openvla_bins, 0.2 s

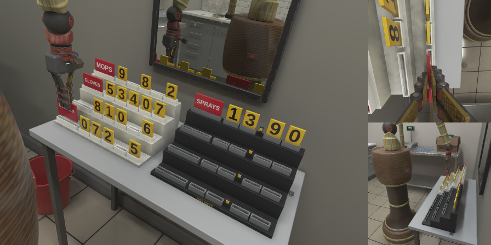R -416 -71 893, -14 86 50, -51 37 -78, 5. Base. Camera 1272, 13 -86 -49

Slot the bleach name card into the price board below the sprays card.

140 102 111 128 128 128 0 128 128 128
